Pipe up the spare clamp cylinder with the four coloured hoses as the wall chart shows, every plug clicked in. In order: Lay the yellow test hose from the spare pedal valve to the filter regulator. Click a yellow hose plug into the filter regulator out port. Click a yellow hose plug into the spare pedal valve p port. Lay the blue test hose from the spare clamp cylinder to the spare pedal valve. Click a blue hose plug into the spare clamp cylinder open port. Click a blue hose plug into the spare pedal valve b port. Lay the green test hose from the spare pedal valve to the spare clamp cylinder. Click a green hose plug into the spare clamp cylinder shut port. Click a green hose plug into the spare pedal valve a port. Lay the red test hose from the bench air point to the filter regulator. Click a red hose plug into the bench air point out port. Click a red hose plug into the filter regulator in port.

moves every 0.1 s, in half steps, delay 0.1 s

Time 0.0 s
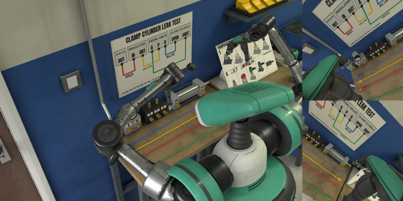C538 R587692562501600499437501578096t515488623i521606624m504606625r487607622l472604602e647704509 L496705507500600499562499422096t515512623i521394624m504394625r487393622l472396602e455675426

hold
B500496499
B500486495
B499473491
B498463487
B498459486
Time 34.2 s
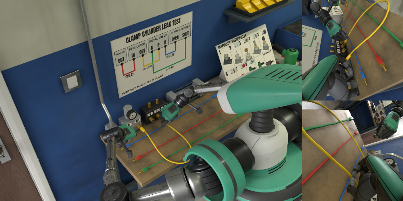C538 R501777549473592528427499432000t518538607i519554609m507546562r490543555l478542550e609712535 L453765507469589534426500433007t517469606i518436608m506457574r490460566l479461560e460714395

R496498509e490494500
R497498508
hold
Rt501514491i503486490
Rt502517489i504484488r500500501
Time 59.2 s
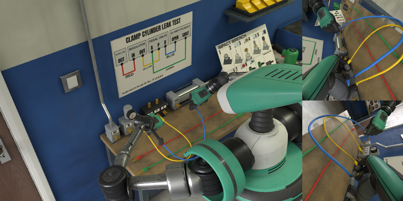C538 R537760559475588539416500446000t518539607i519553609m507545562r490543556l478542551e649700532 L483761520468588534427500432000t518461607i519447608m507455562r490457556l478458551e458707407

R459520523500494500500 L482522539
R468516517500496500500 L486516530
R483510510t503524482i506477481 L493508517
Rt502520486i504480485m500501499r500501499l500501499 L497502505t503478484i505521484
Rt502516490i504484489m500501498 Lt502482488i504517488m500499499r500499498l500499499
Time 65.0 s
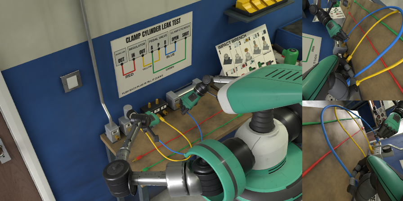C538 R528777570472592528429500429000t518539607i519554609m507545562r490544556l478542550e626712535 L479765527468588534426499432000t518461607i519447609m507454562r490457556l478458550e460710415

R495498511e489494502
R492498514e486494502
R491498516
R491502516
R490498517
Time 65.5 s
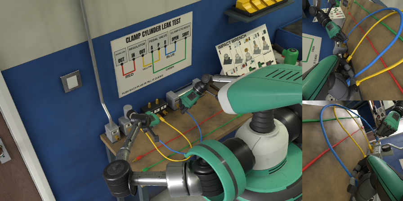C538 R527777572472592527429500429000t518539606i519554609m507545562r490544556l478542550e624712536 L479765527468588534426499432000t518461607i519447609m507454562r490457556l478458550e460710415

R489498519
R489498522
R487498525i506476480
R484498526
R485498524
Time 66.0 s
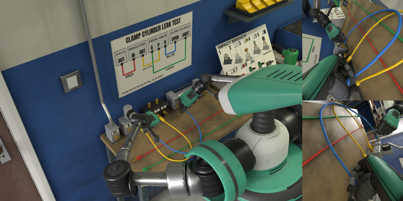C538 R526777573472592527430500429000t519539606i519554608m507545562r490544556l478542550e621712536 L480764527468588534426499432000t518461607i519447609m507454562r490457556l478458550e460710415

R483496527
R498504503500500500500i506476481
Rt503524483
hold
hold
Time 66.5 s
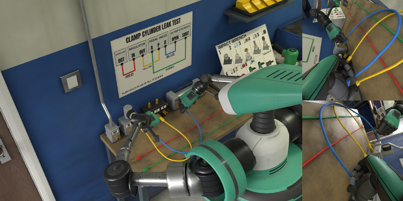C538 R526778573472592527430500429000t519539606i519554608m507545562r490544556l478542550e622713536 L479765527468588534426499432000t518461607i519447609m507454562r490457556l478458550e460710415

R495500507
hold
hold
R498502503
R502500497
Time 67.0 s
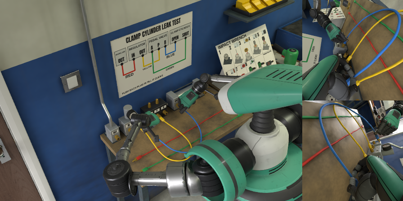C538 R526778573472592527430500429000t519539606i519554608m507545562r490544556l478542550e621713536 L479765527468588534426499432000t518461607i519447609m507454562r490457556l478458550e460710415

R504502491
R507502487
R507502487
Ri506476481
Rt503525481i506476480
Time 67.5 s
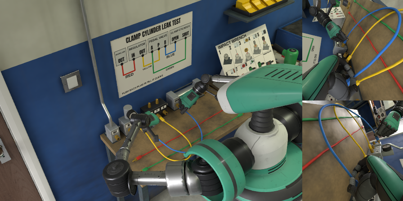C538 R527777572472592527430500429000t518539606i519554609m507545562r490544556l478542550e624712536 L479765528468588534426499432000t518461607i519447609m507454562r490457556l478458550e460710415

hold
hold
R502502494t503523482i506477481m500500501r500499500l500500501
R501502496t501514490i503486489m500499504r500498503l500500503
R500502497t500499498i501501496m499500507r500496505l501498507
R498500499t499492501i499509499m499499510r500498508l501498505 L503498500
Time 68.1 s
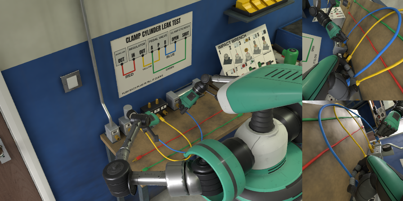C538 R527778572472592527430500429000t518539607i519554609m507544565r490542558l478541552e624712536 L479765527468588534426499432000t518461607i519447609m507454562r490457556l478458550e460710415

R501498496t499491501i499510499 L514498508
R503492495t499492501i498508501m500499504r500500504l500500502 L529498518500502500500
R505486496t500497499i499502500m500500502r500500502 L541500529500504500500
R502478497t500500499l500500502 L547500534500504500500
R502464497i500499500r500500501 L554500538500506500500
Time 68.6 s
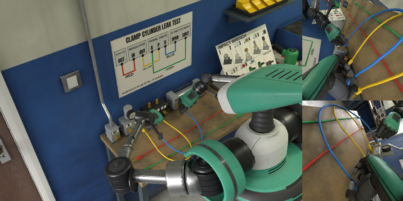C538 R527776571472592527430500429009t517529606i518564608m506543574r490540565l478540558e624712536 L485765532469588535425499434000t518461607i519447609m507454562r490457556l478458550e461711419

R506454499t500501500 L560498540500506500500
R528456513500502500500e528474503 L560498543
R554468524500506500500l501499501 L561498541500504500500
R578480536502512501500 L559500542502506501500
R587486540503514502500 L556500538502506501500e525500547
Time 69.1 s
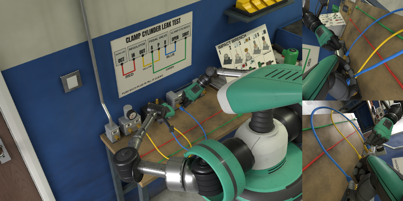C538 R534767574473592528428500431008t517531606i518564608m506543574r490540566l479539559e630707536 L500765542470589535422499437000t518461607i519447609m507454562r490457556l478458550e466713432

R590488542505518503500 L552498534500504500500e526498543
R587490540505520503500 L546498533500504500500e525498540
R580494535505520503500 L541498529501504498500
R571500531503518502500 L537500524
R561498529503516502500 L531498522500502500500
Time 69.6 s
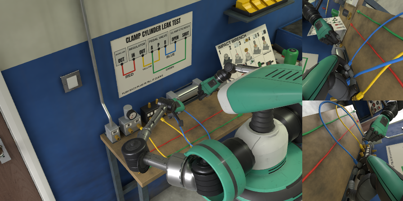C538 R556765584475590536418500443008t517531606i518564608m506543574r490540566l479539560e648705532 L512765551472589537420499440000t518461607i519447609m507454562r490457556l478458550e473713443

R550500523503512502500 L528500520500502500500
R540500519503510502500 L523498516
R531500515502508501500 L519498511503502500500
R517498507 L511498505
L503500502
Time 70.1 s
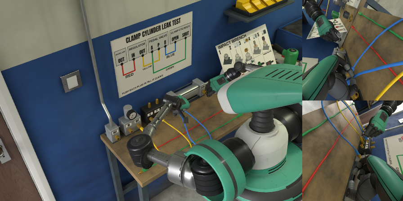C538 R567765590478589540413500451008t517531606i518564608m506543574r490540566l479539560e656704528 L518765555472588538419500441000t518461607i519447609m507454562r490457556l478458550e477714448

R500500500
R500500500
hold
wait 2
R501498498
hold
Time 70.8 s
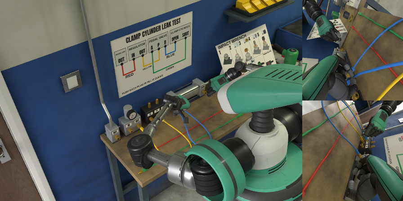C538 R567764590478589540413500451008t517531606i518564608m506543574r490540566l479539560e656704528 L518765555472588538419500442000t518461607i519447609m507454562r490457556l478458550e478714448

hold
R500500500
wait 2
L491520496494496498500
L481542492491494496500
L477554491490492493500
L478550496492492494500
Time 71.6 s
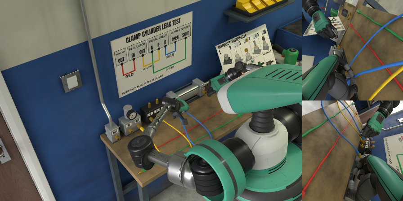C538 R567764590478589540413500452008t517531606i518564608m506543574r490540566l479539560e656704528 L516771554473590534420499439000t518461607i519447609m507454562r490457556l478458550e478715448

L482538502493494495500
L487526505
L492512504
hold
L500498500
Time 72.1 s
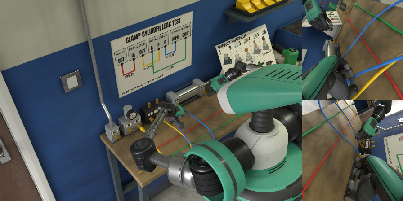C538 R567765590478589540413500451008t517531606i518564608m506543574r490540566l479539560e656704528 L512778554475592529423499437000t518461607i519447609m507454562r490457556l478458550e480719448

hold
hold
hold
hold
hold
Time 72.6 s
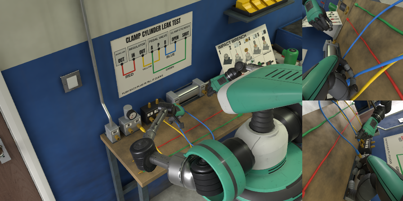C538 R567764590478589540413500452008t517531606i518564608m506543574r490540566l479539560e656704528 L512778554475592530423499437000t518461607i519447609m507454562r490457556l478458550e480719448

L499498504
L497496508
L496496509
L494498508
L494498508
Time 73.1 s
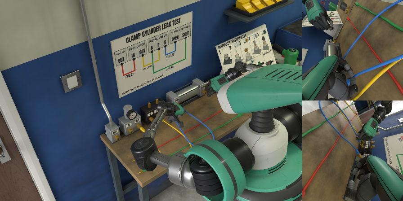C538 R567764590478589540413500452008t517531606i518564608m506543574r490540566l479539560e656704528 L511778556474592529423499437000t518461607i519447609m507454562r490457556l478458550e481719449

L494498508
L495498507
L497500505
L496500502
hold
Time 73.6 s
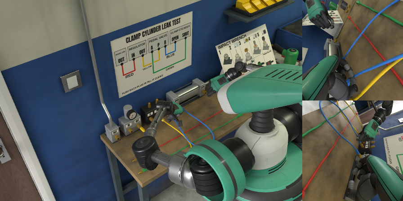C538 R567764590478589540413500452008t517531606i518564608m506543574r490540566l479539560e656704528 L510778558475592530423499437000t518461607i519447609m507454562r490457556l478458550e482719450

Lt502485490i503514490
Lt502482489i504516488
L499500502t502480487i504518486
L498500503t503477483i505521483
L495500504t504475481i506523481
L494500505t504474480i506524480
L491500509
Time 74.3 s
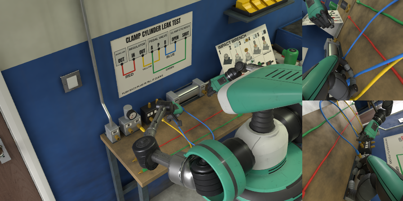C538 R567764590478589540413500452008t517531606i518564608m506543574r490540566l479539560e656704528 L510778558474592530423499437000t518461607i519447609m507454562r490457556l478458550e482719450

L489500512
L486500512
L488498513
L486498512
L484498516
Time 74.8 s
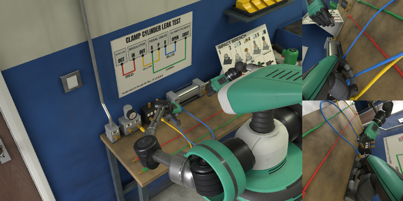C538 R568764589478589540413500452008t517531606i518564608m506543574r490540566l479539560e656704528 L508778559475592529422499437000t518461607i519447609m507454562r490457556l478458550e483719451

L481500516
L477500518
R498502503500502500500 L476500520
L477502518
L473500520
